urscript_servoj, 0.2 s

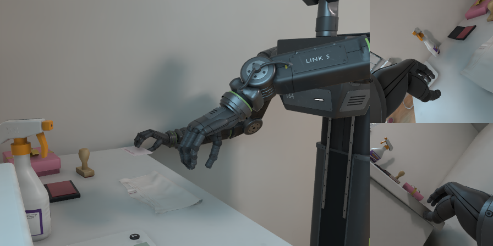R joints -16 34 8 98 7 12 28, 516 -389 865, 85 5 -53, 52 4 85, 22, tips 13 22 104, 18 56 106, 3 57 106, -11 57 102, -23 59 91. L joints 103 48 -113 96 62 -42 53, 631 206 992, 13 -3 -99, -97 19 -14, 30, tips 13 -18 104, 18 -60 106, 3 -61 105, -11 -61 102, -23 -63 92. Torso joints 718. Camera 976 776 1196, -47 -86 -19, -88 48 0
servoj([-0.2805, 0.5963, 0.1373, 1.7020, 0.1234, 0.2133, 0.4822]) # right
rq_move(186) # right
set_thumb([0.013, 0.022, 0.104]) # right
set_index([0.018, 0.056, 0.106]) # right
set_middle([0.003, 0.057, 0.106]) # right
set_ring([-0.011, 0.057, 0.102]) # right
set_little([-0.023, 0.059, 0.091]) # right
servoj([1.7993, 0.8421, -1.9649, 1.6679, 1.0871, -0.7417, 0.9214]) # left
rq_move(161) # left
set_thumb([0.013, -0.018, 0.104]) # left
set_index([0.018, -0.060, 0.106]) # left
set_middle([0.003, -0.061, 0.105]) # left
set_ring([-0.011, -0.061, 0.102]) # left
set_little([-0.023, -0.063, 0.092]) # left
set_torso([0.718])

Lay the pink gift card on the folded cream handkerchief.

servoj([-0.2900, 0.6061, 0.1497, 1.7394, 0.1296, 0.1820, 0.4879]) # right
rq_move(219) # right
set_thumb([0.013, 0.027, 0.104]) # right
set_index([0.018, 0.050, 0.106]) # right
set_middle([0.003, 0.051, 0.106]) # right
set_ring([-0.011, 0.053, 0.102]) # right
set_little([-0.023, 0.053, 0.091]) # right
rq_move(160) # left
set_thumb([0.013, -0.018, 0.105]) # left
set_ring([-0.010, -0.061, 0.102]) # left
